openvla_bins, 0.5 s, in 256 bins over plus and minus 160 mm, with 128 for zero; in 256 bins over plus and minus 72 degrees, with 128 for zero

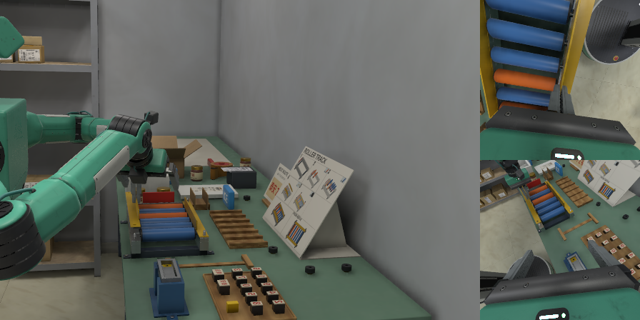R -209 54 1374, 8 51 86, 99 5 -12, 110. L -325 121 1843, -3 98 19, -97 1 -22, 3. Base. Camera 600, 3 -98 -19

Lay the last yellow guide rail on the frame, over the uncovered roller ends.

128 128 128 128 128 128 255 128 136 129 128 128 128 0 128 128 128
